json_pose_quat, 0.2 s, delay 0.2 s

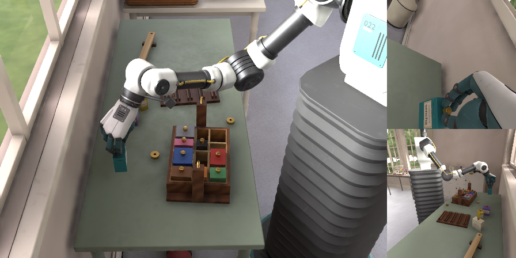R 576 -371 154, 14 -17 -97, 89 46 5, 7, tips 15 34 124, 24 55 125, 7 56 125, -10 43 57, -22 41 52. Base. Camera 899 412 1030, -43 -57 -70, -80 60 0
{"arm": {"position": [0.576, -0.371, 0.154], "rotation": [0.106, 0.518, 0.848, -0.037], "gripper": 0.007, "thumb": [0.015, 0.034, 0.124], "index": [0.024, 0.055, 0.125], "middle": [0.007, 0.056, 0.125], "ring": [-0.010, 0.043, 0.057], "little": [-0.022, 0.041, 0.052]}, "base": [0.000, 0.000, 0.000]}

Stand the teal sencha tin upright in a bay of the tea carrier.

{"arm": {"position": [0.566, -0.366, 0.154], "rotation": [0.104, 0.520, 0.847, -0.035], "gripper": 0.000, "thumb": [0.016, 0.041, 0.123], "index": [0.023, 0.051, 0.124], "middle": [0.007, 0.054, 0.124], "little": [-0.021, 0.041, 0.052]}}
